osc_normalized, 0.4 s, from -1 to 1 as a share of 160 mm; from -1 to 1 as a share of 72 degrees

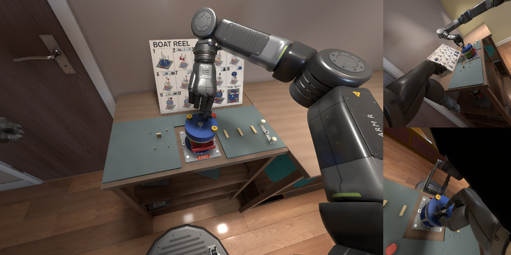R 476 -147 159, 0 1 -100, -97 25 0, 15, tips 15 26 124, 15 67 126, 7 43 74, -10 40 66, -22 39 60. L 389 345 186, 21 -45 -87, -37 78 -50, 96, tips 15 12 123, 21 -106 124, 4 -106 125, -13 -107 122, -28 -104 102. Base. Head -13 40. Camera 158 -17 460, 63 -17 -76, -22 -97 4

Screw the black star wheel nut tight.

[-0.012, 0.005, -0.009, 0.003, 0.004, 0.321, 0.70, 0.000, 0.000, 0.000, 0.000, 0.000, 0.000, 0.000, 0.000, 0.000, 0.000, 0.000, 0.000, 0.000, 0.000, 0.000, -0.002, 0.001, 0.001, 0.000, 0.000, 0.000, -1.00, 0.000, 0.000, 0.000, 0.000, 0.000, 0.000, 0.000, 0.000, 0.000, 0.000, 0.000, 0.000, 0.000, 0.000, 0.000, 0.000, 0.000, 0.000, 0.000, 0.000]
